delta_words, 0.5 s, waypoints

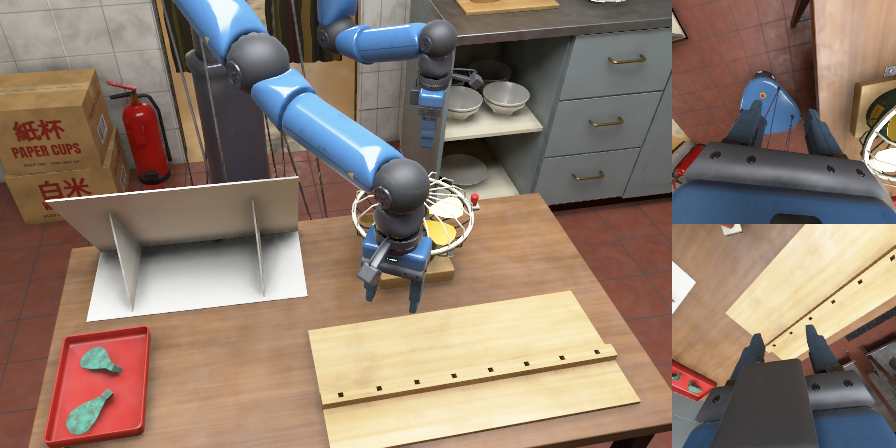R 83 730 644, 0 100 1, 94 0 -35, 60. L 199 759 1151, 0 100 0, -21 0 -98, 60. Base. Camera 901, -1 67 75, 100 1 0

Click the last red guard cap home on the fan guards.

done
